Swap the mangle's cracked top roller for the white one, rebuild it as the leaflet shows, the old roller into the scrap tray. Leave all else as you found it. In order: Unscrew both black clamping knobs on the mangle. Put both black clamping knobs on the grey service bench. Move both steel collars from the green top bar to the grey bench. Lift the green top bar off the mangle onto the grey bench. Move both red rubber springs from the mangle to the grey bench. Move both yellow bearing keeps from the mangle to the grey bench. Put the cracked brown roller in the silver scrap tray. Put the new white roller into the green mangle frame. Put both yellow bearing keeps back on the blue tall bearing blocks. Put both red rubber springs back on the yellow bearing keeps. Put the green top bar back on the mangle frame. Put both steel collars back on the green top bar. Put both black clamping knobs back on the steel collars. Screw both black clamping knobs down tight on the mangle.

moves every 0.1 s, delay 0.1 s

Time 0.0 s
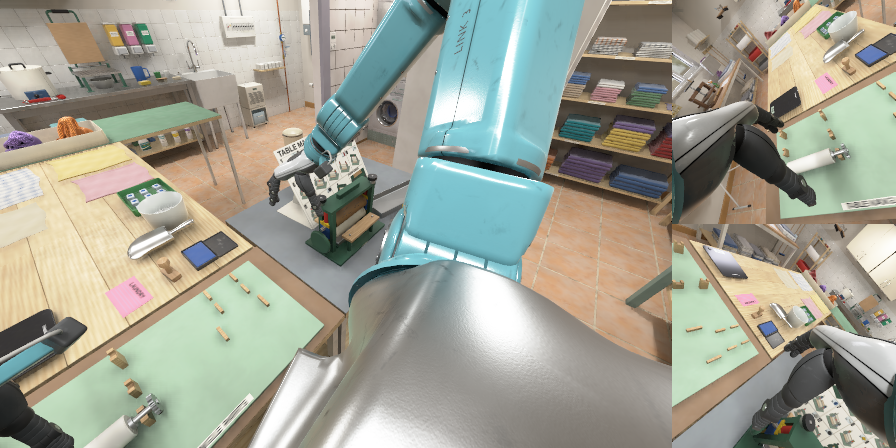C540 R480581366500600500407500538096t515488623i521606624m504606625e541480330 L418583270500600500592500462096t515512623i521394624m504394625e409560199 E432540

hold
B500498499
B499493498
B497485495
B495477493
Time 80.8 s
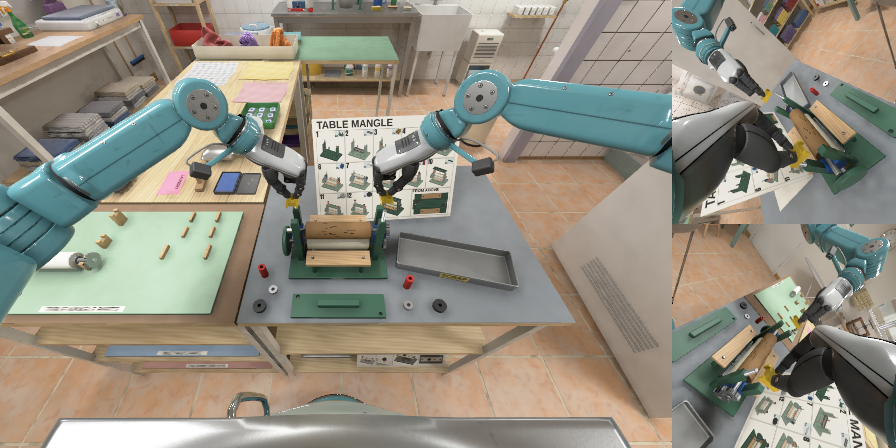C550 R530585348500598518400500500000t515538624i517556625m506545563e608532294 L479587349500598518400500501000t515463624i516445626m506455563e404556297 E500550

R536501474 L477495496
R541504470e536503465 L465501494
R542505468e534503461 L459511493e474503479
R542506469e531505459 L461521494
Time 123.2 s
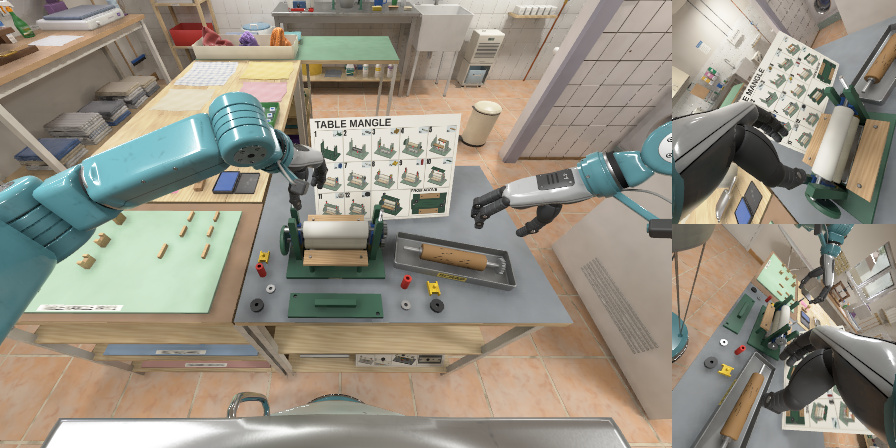C550 R578589325502599512404498527059t515510625i521583625m504584626e636537254 L485588348496600507440504420058t515490624i521416625m504417625e406556298 E500550

R485502495502489499500 L472503498502528502500
R486502495502489499500 L472503498502528502500
R487502496502490499500 L472503497502528502500
R489502497501492499500 L472503498502528502500
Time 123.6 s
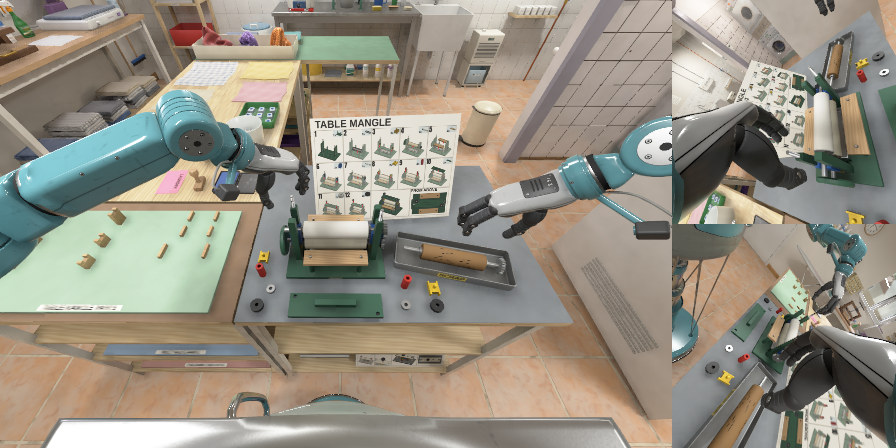C550 R572590324501599516401499511059t515510625i521583625m504584626e635537258 L473589347497599512413504450058t515490624i521416625m504417625e395555290 E500550

R492502497501494500500 L472502498502528502500
R493502497501495500500 L472503498502527503500
R495501498501496500500 L476503498502524502500
R496500499 L480502498502520502500
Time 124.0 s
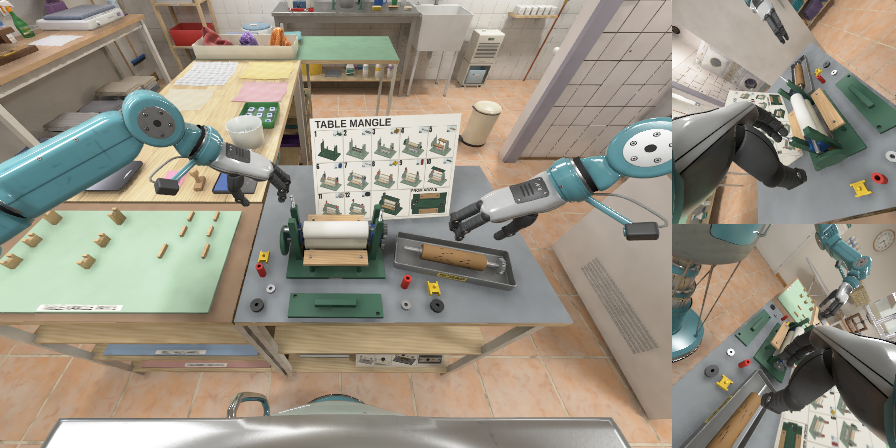C550 R569590323500598517400500503059t515510625i521583625m504584626e634537259 L462590346500599516401502487058t515490624i521416625m504417625e390555286 E500550

R497500500500498500500 L486502499501514502500
R498501499 L492501499500508501500
L497500500500504501500
R500500500 L499500500
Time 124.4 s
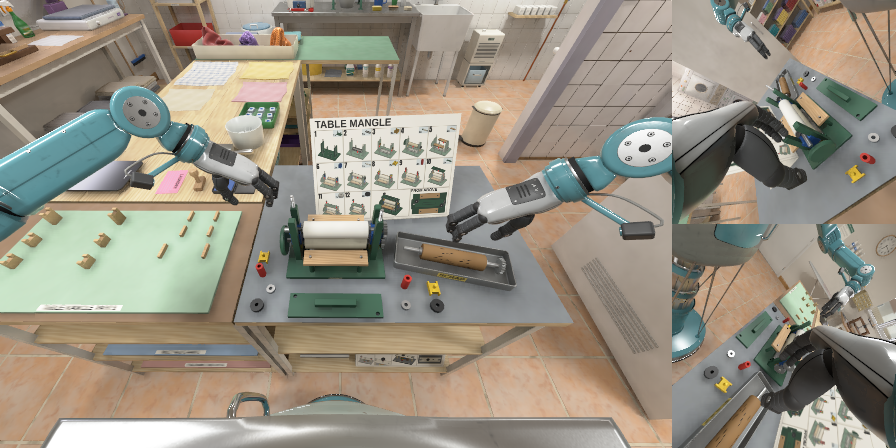C550 R568591322500598517400500501059t515510625i521583625m504584626e634537260 L458591346501598517400500501058t515490624i521416625m504417625e390555286 E500550

hold
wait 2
Lt500501500i500499500m500501500
Lt500506501i499494501m500512496
Lt500513501i497486501m500530480
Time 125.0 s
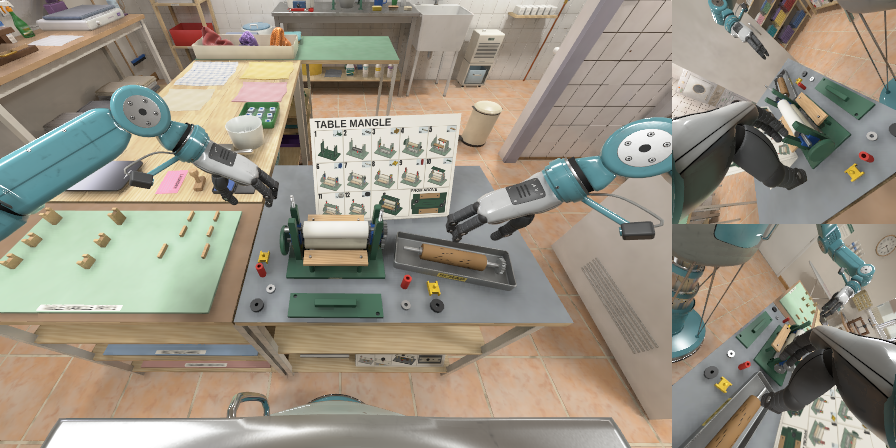C550 R568590322500598517400500501059t515510625i521583625m504584626e634537260 L458591346500598518400500501059t515491625i521415626m504419625e390555286 E500550

Lt500519499i495481498m501536462
Lt500517498i496485497m502527459
hold
Lm501503488
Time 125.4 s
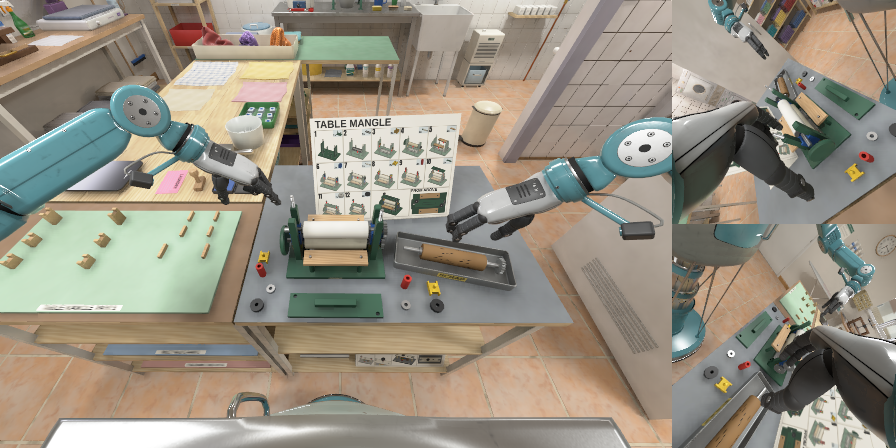C550 R568590322500598517400500501059t515510625i521583625m504584626e634537260 L458591346500598518400500501070t515511623i516395624m506456582e390555286 E500550

Lm500501494
Lm500500495
Lm500499496
Rt500498500i499503501m500495498
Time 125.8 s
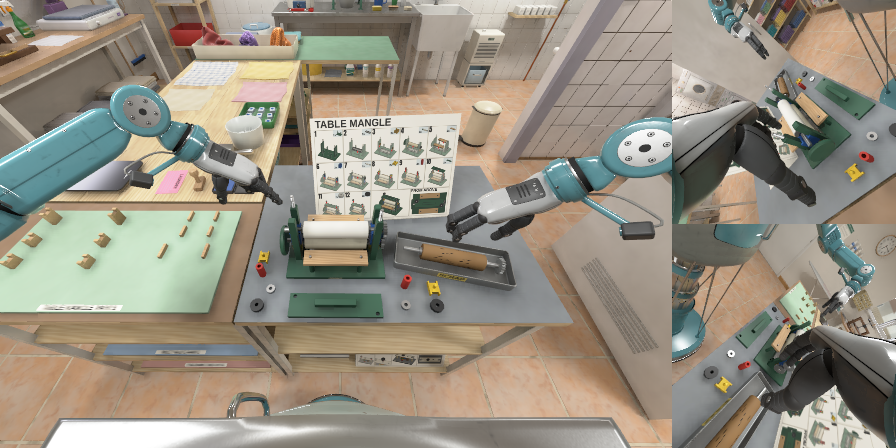C550 R568590322500598517400500501059t515510625i521583625m504584626e634537260 L458591346500598518400500501072t515512623i516394624m506457575e390555286 E500550

Rt500491501i498511501m500481489
Rt500483500i496518500m501463468
Rt500481499i495518498m502467460
Rt500486497m502481462
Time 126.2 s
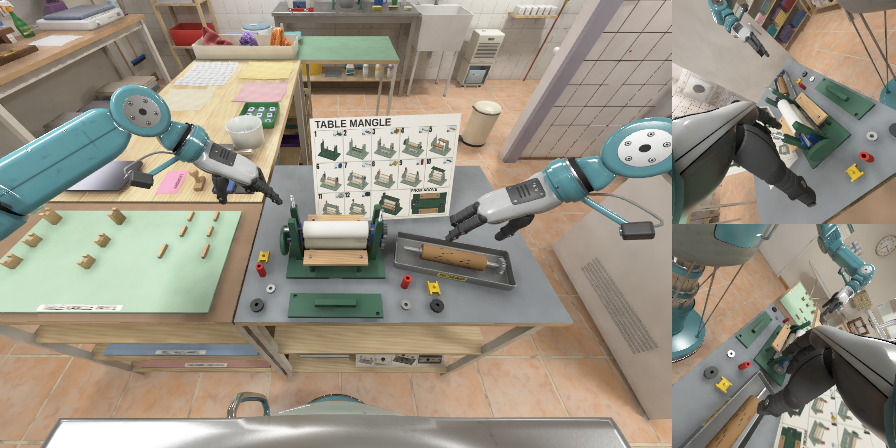C550 R568590322500598517400500501066t515494625i518601625m505549597e634537260 L458591346500598518400500501072t515512623i516394624m506456574e390555286 E500550

Rt500493498m501495479
hold
Rm500500497
hold
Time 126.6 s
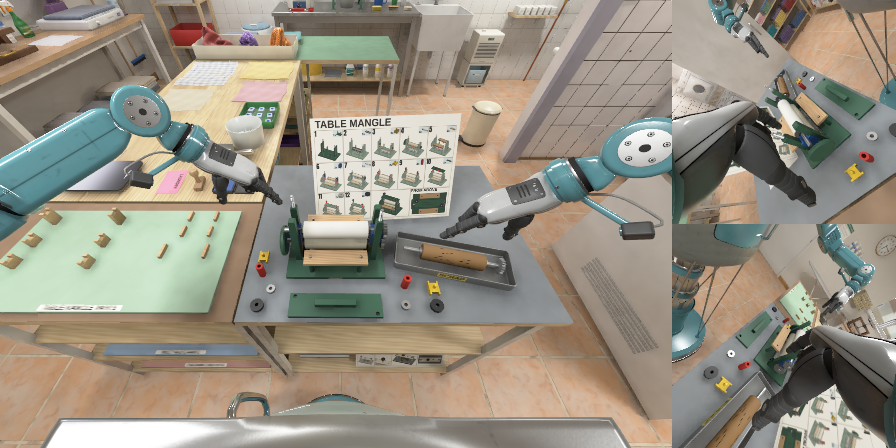C550 R568590322500598517400500501072t515488623i515605624m506544576e634537260 L458591346500598518400500501072t515512623i516394624m506456574e390555286 E500550

R499503500t500507502i500489502 L499503500t500495502i499512502
R498509499t500512502i500483502 L497509500t500489502i499517502
R497516498500499499500t500511501i500484501 L495516500t500489501i500516501
R496523498t500511500i500489500e498503505 L494523499t500488500i500512500
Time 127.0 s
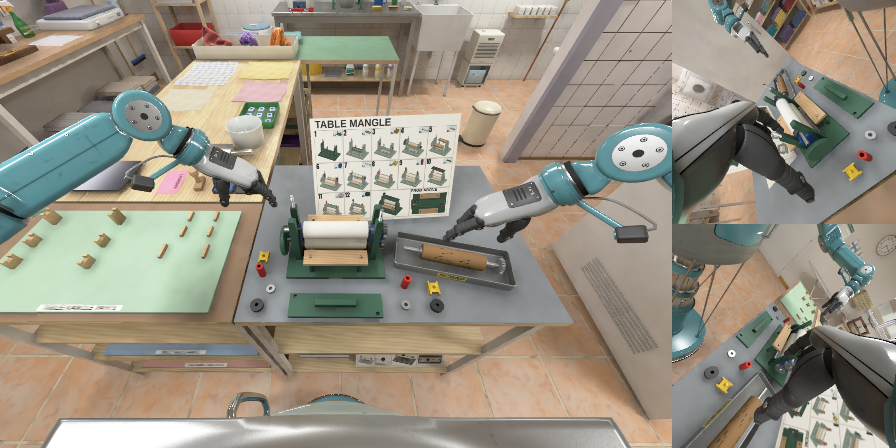C550 R567594322500598517400500501054t515498625i515590626m506544575e634538261 L457594346500598518400500501057t515505624i515410626m506456574e390556285 E500550

R495527499t500509500i500489500e499503504 L494527499t500492500i500511500
R495528499t500511500i500488500e498505505 L493528500i500512500
R495529498t500511500i500489500e498507505 L493528500t500497498i500512500
R496530498t500510500i500488500e498507505 L494529499t500492499i500512500
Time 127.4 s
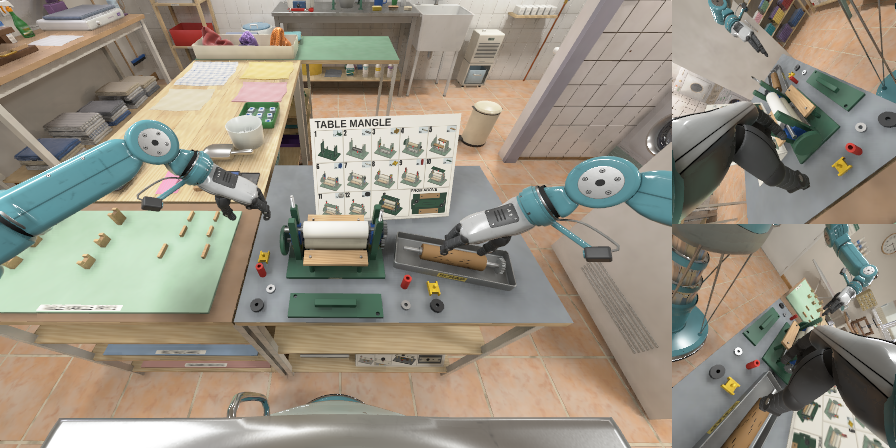C550 R565606321500599517400500501036t515510625i515577626m506544575e633540263 L454606346500598517400500501041t515496625i515424625m506456574e389560283 E500550

R497531499t500509500i500488500 L495531499t500490500i500511500
R498532500t500509500i500494500 L497533500t500488500i500505500
R499534500t500510500i500495500 L499534500t500489500i500505500e504511498
R500535500t500511500 L500535500t500489500e505511499
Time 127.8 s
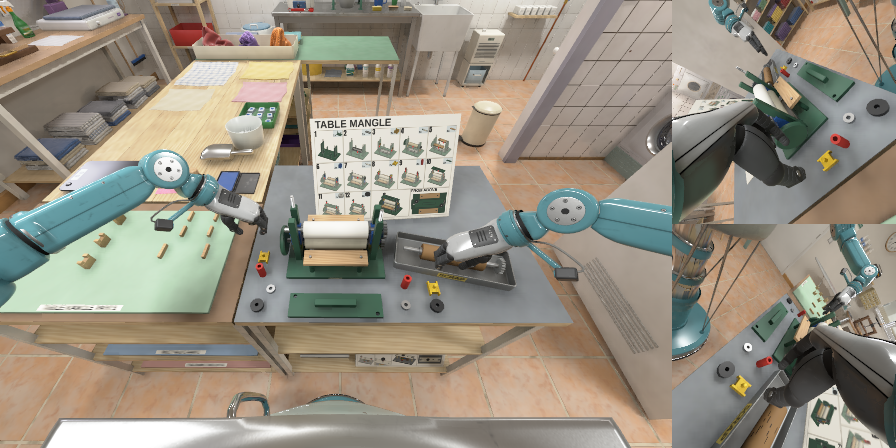C550 R564620321500599517400500501020t515521625i516567626m506544575e631544267 L453620345500598517400500501024t515483624i515433626m506456574e390565281 E500550

R500532500t500510498i501486497m500500498 L500532500t500489500e505511499
R500528500t500502500i500499500m500500499 L500528499t500496499i500506498
R501520500t500505499i500497499 L501520500t501483496i503519494m500500498
R500513500t500500501i499506501m500500501 L501513500t500497500i500499500m500501500
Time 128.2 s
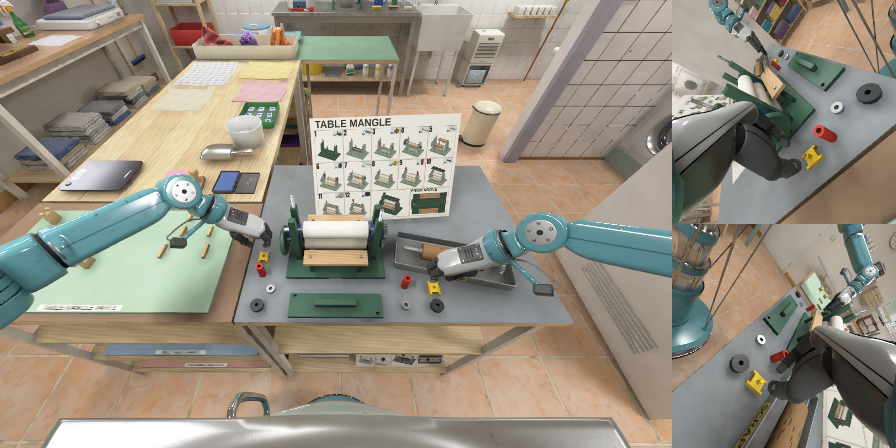C550 R564632321500599517400500501010t515528624i516561625m506544574e629549269 L453632345500598517400500501009t515473624i516441624m506456574e393570281 E500550

R500507500t500501500 L500507500t501493499i501504499m500500499
Lt499504502i498489503m500500501
hold
hold
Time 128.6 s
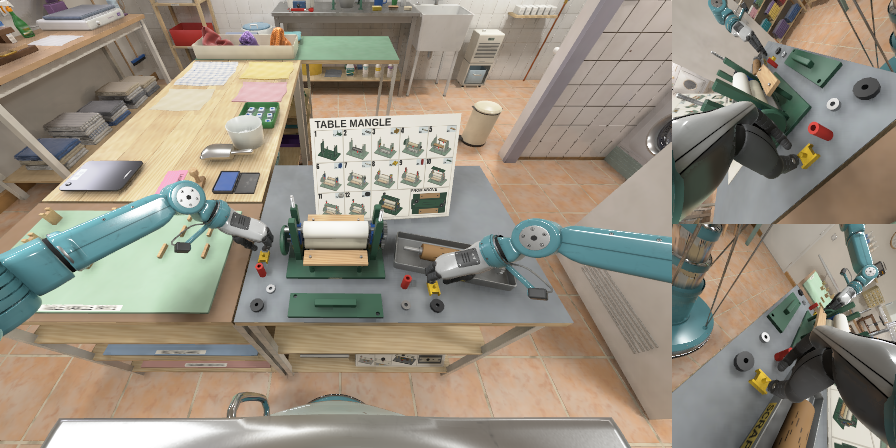C550 R564633321500598517400500500010t515529624i515564625m506544574e628550270 L453633345500598518400500501008t515470624i516438625m506456574e393571281 E500550

hold
hold
R500504501 L500504500
R501509502 L501509500
R501513502 L501514500500501500500
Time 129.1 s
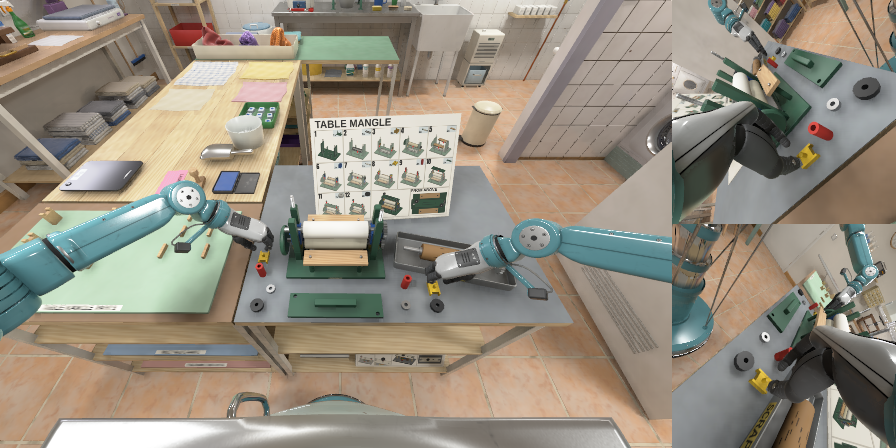C550 R564635321500599517400500501010t515529624i515564625m506544574e628551270 L453635345500598518400500501010t515471625i515436625m506456574e394571281 E500550

R500514501 L501515500
R499512500 L501511500
R500508500 L500507500
hold
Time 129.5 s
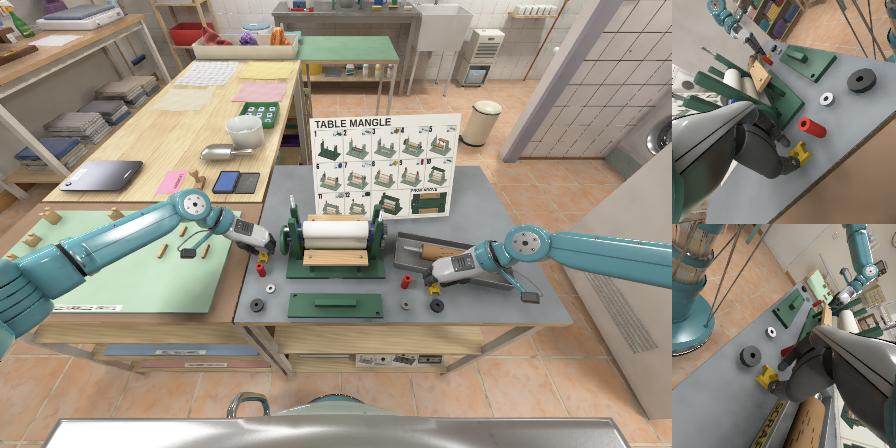C550 R564640322500599517400500500010t515529624i515564625m506544574e627553271 L453640345500598518400500502010t515471625i515436625m506456574e395574281 E500550

R500501500 L500501500
hold
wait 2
Rt500503500i500498500 Lt500496500i500503500
Rt500505500i500495500 Lt500494500i500505500
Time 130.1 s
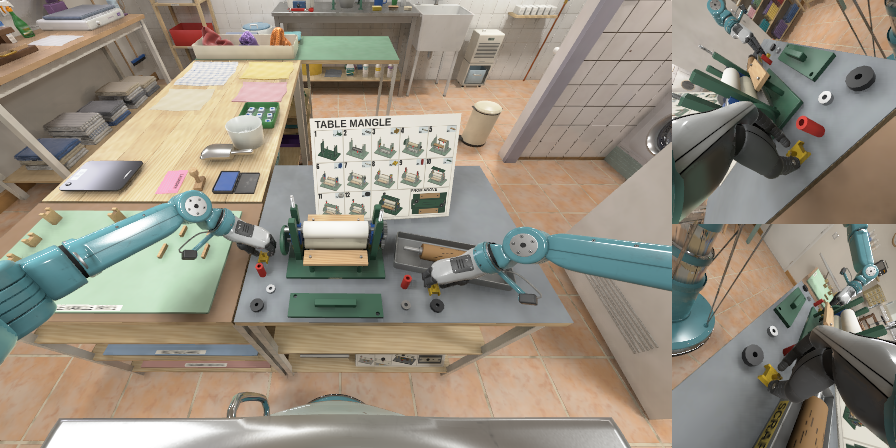C550 R564640322500598517400500501009t515529624i515564625m506544574e627553271 L453640345500598518400500502009t515471625i515436625m506456574e395574281 E500550

Lt500494500
Rt500504500i501495500 Lt500495500i501505500
Rt500504500i501495500 Lt500495500i501505500
Rt500504500i501495500 Lt500495500i501505500
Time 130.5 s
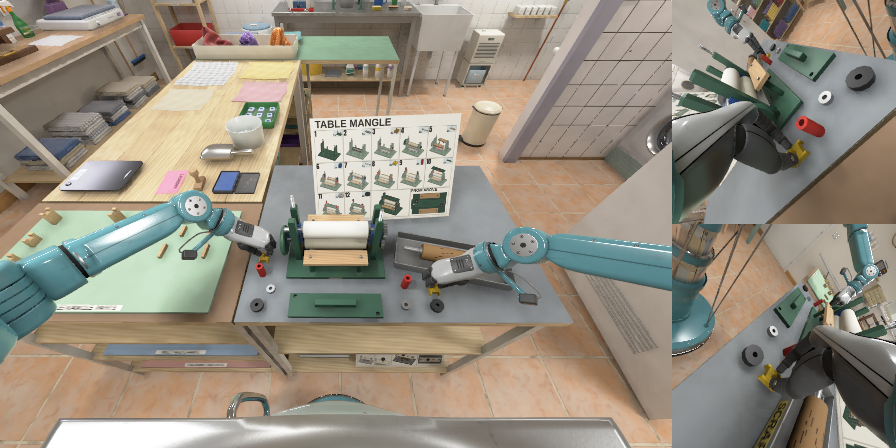C550 R564640322500598517400500501001t515535624i516558626m506544574e627553271 L453640345500598518400500502000t515464625i516442626m506456574e395574281 E500550

Rt499504500i500495500
Rt500501499i500498499 Lt500496498i500504498
Rt501505498i501495498m500500499 Lt501492497i501508497m500500497
Rt501509497i501491497m500500497 Lt501489496i501511496
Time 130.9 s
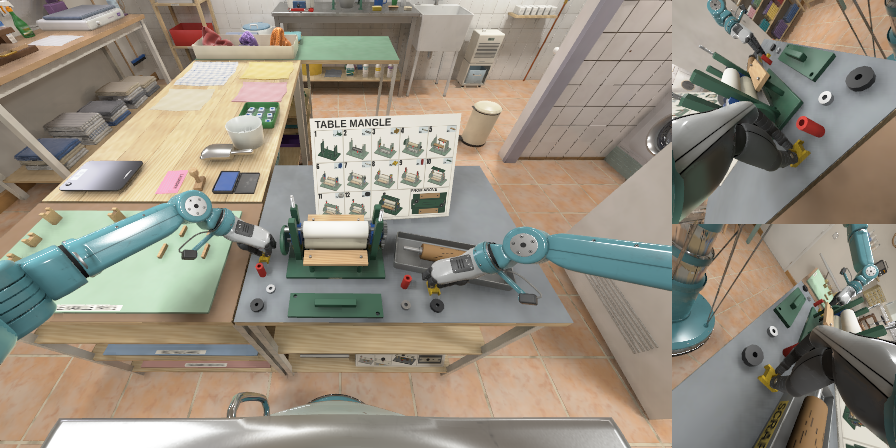C550 R564640322500598517400500501000t515536624i516556625m506544574e627553271 L453640345500598518400500502000t515463624i516444625m506456574e395574281 E500550

Rt501511497i502490497 Li502510496m500500497
Rt501510497m500500497 Li502510496m500500497
R500499500t501510497i502490496m500500497 L500499500m500500497
R500494500m500500497e501494500 L500495500m500500497
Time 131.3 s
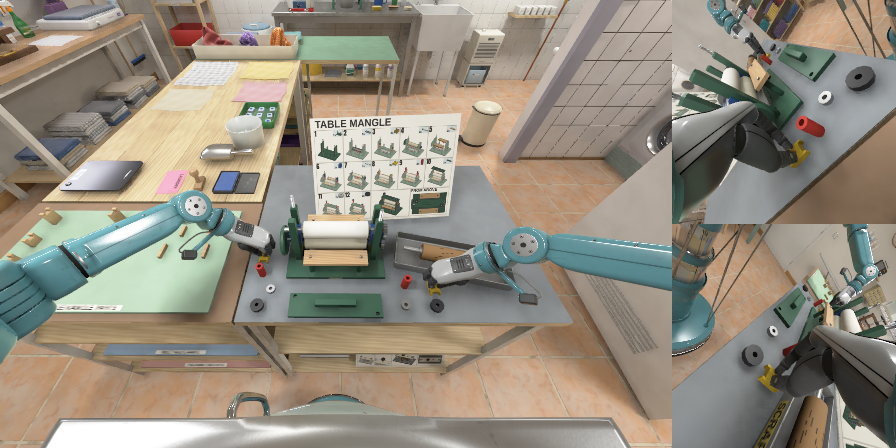C550 R564640322500599517400500501000t515537624i517555626m506544571e627553271 L453640345500598518400500502000t515462624i517445625m506456569e395574281 E500550

R500488500m500500497e502491500 L500490500
R500480500 L500483500m500500497
R499474500m500500497 L500477500
R497466503 L500470501
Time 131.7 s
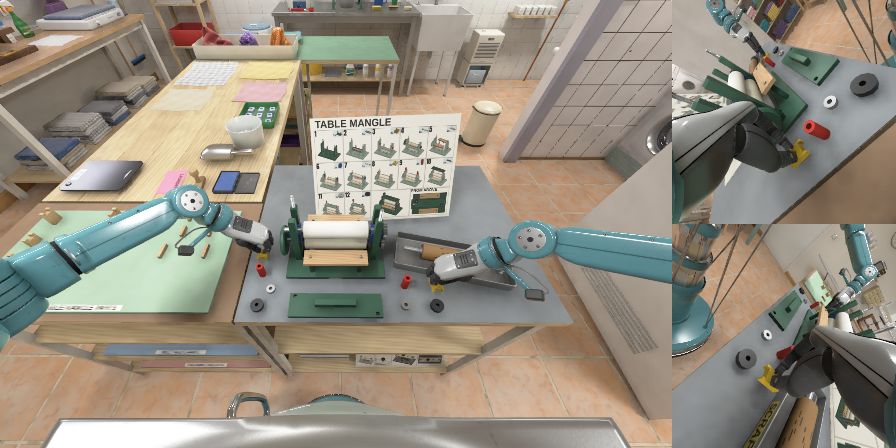C550 R564632322500598517400500500000t515537624i517555625m506544567e628549270 L453634345500598518400500502000t515462624i517445625m506456566e393571281 E500550

R494459505 L502466501m500500497
R490454507m500500497 L503460501
R488451508e500482502 L504455501e494480505
R488450509e499481504 L505453501e495479506
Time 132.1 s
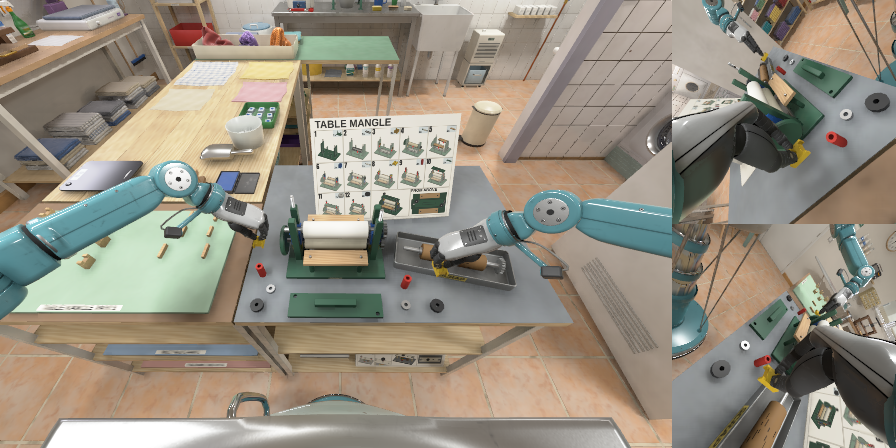C550 R561614325501598518400500501000t515537624i517555625m506544564e630543269 L454617346500598518400500502000t515462624i517445625m506456564e391564282 E500550

R487450509e498483506 L504452502499499500500e497480507
R486450509e496484508 L505453502e499482507
R484452511e493484511 L506453502e501483508
R476461517e486485521 L511455502e504483510
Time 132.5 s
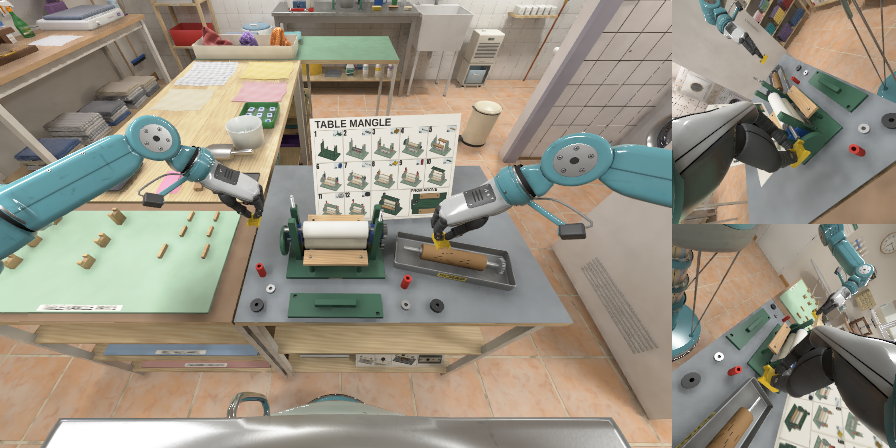C550 R555592329501598517400500501000t515537624i517555625m506544564e628535273 L456597346500598517400500501000t515462624i517445625m506456563e390556285 E500550

R468472523e479486530 L518460502
R462485528 L528474504
R460494529 L535488505
R464499525 L533497505t502489496i501509497m500499499
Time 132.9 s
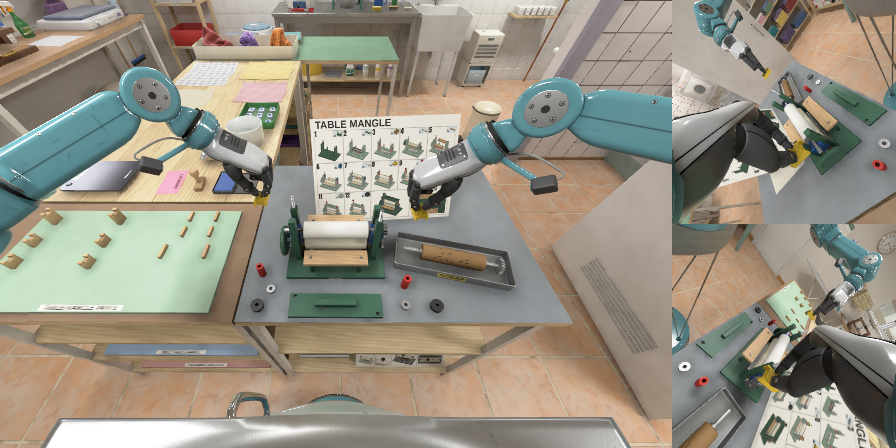C550 R540585339501599517400501500000t515537624i517555625m506544564e616531287 L467585348500599517400500501000t515462624i517445625m506456563e396552292 E500550

R470501521 L526500504
R477501516 L520502503
R482502512t502510497m500501499 L516504502
R489509508e489501508 L510511501
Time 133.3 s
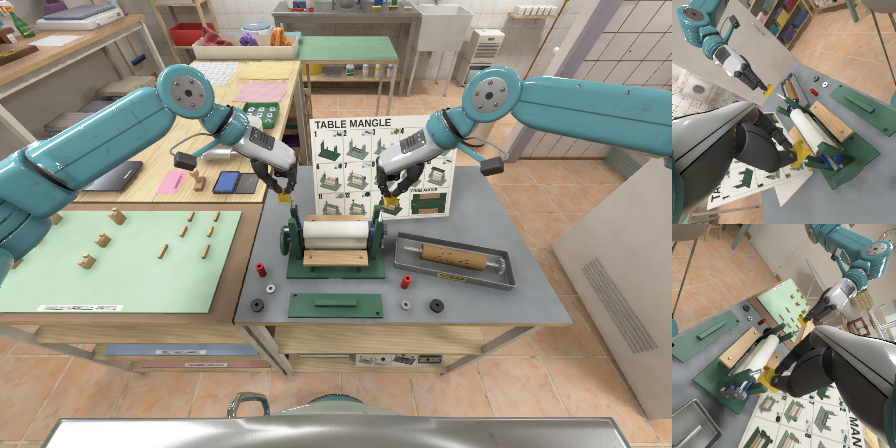C550 R529585347501599517400501500000t515537624i517555625m506545563e607532296 L477586349500599517400500501000t516461624i516444625m506455563e403553297 E500550

R494517504 L504518500
R498521502 L501520499
R499521500 L500519500
R500515500 L500513500
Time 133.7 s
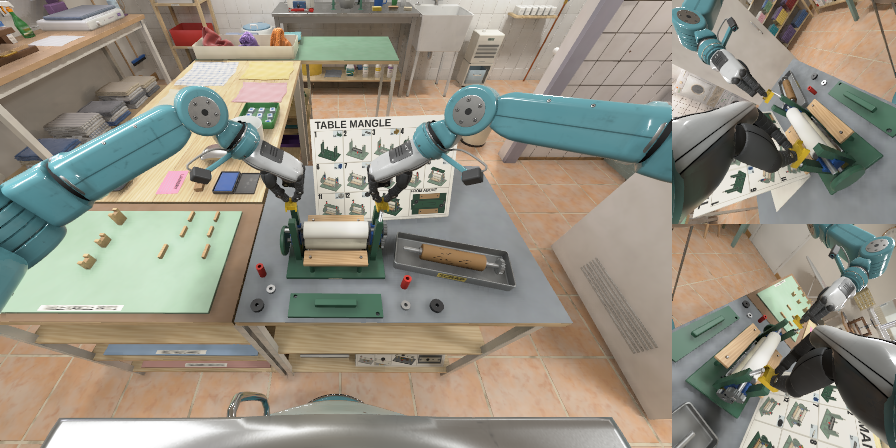C550 R527593348500599517400500501000t515537624i517555625m506545563e605535297 L478594349500599517400500501000t516461624i516444625m506455563e403556296 E500550

R500510500 L500508500
L500503500
L500501500
R500500500
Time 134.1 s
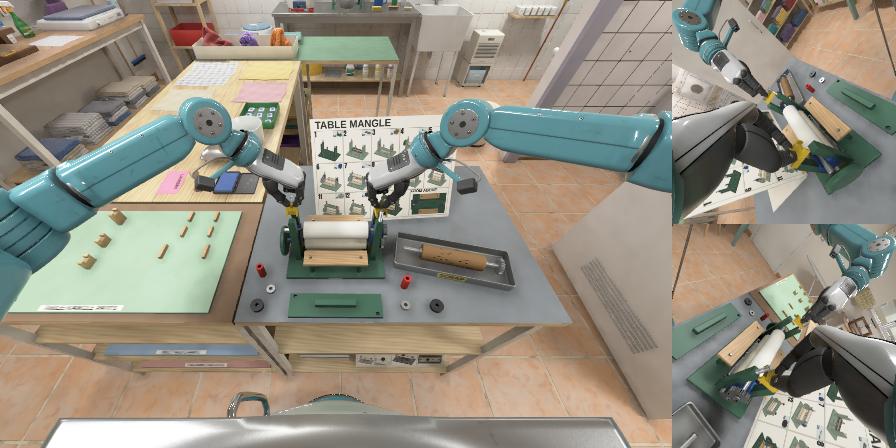C550 R527596348500598517400500501000t515537624i517555625m506545563e605537297 L478596349500599517400500501000t516461624i516444625m506455563e403558296 E500550

Lt501491497i502511496
hold
hold
R501501500500502502500 L499500500500502498500
R501502502500506504500 L498501500500506496500
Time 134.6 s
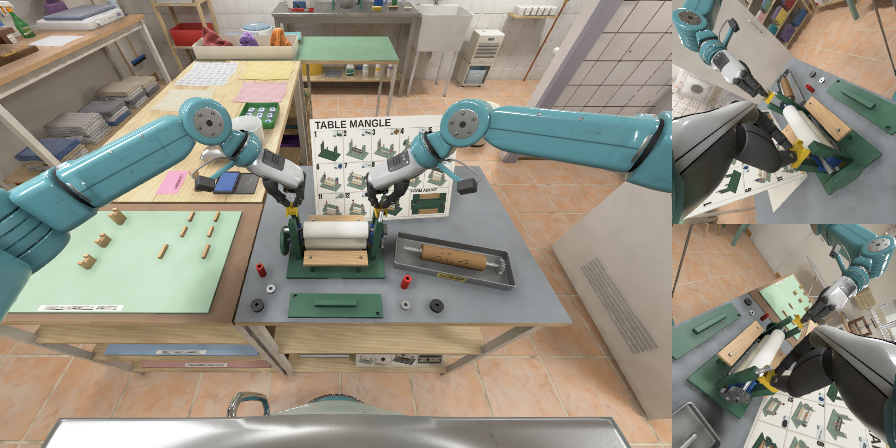C550 R528596348500598517400499502000t515537624i517555625m506545563e605537297 L478596349501599517400501502000t516462624i516444625m506455563e403558295 E500550

R501503502500506505500 L498502500500508495500
R500504501500504503500 L499503500500508495500
R500505500 L499504501500505497500
R500506500 L499506500
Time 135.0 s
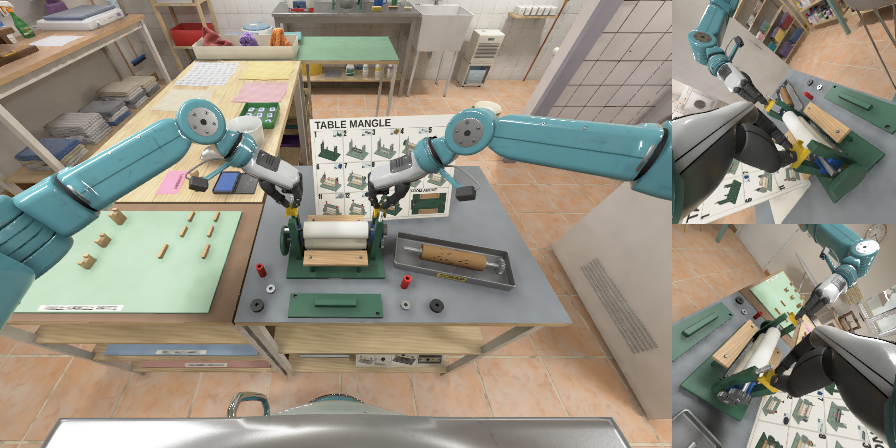C550 R528598349496598517400495508000t515537624i517555625m506545563e607538296 L477597349509598517401507512000t516462624i516444625m506455563e403560295 E500550

R500506500 L500506500500501500500
R500505500 L500506500
R500505500 L500505500
R500505500 L500505500
